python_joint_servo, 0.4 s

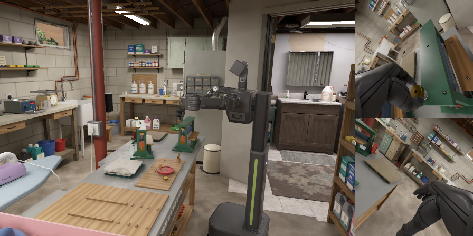R joints 85 82 -79 90 105 -51 -15, 543 -437 301, 14 13 -98, 93 32 17, 80, tips 13 -7 104, 17 86 105, 3 85 105, -11 86 102, -23 85 87. L joints 97 61 -98 123 74 -53 20, 482 161 253, 7 8 -99, -70 71 1, 14, tips 13 -20 104, 13 -56 105, 5 -38 52, -8 -35 47, -18 -35 43. Torso joints 771. Base. Camera -395 1860 667, 46 -86 -20, -88 -47 2
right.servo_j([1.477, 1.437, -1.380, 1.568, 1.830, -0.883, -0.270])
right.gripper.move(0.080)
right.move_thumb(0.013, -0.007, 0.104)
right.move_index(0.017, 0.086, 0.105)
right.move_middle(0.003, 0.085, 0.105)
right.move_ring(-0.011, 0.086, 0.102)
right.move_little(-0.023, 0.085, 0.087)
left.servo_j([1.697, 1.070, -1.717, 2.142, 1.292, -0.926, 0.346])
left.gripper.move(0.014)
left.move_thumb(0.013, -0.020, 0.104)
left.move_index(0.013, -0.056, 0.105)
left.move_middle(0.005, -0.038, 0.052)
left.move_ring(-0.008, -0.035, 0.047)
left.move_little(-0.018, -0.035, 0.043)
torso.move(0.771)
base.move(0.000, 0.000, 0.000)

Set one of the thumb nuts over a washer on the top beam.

right.servo_j([1.476, 1.437, -1.380, 1.567, 1.831, -0.883, -0.271])
right.gripper.move(0.081)
right.move_thumb(0.013, -0.008, 0.104)
right.move_middle(0.003, 0.086, 0.105)
right.move_ring(-0.011, 0.087, 0.102)
left.servo_j([1.677, 1.069, -1.724, 2.142, 1.265, -0.912, 0.356])
left.gripper.move(0.000)
left.move_thumb(0.014, -0.032, 0.101)
left.move_index(0.015, -0.045, 0.102)
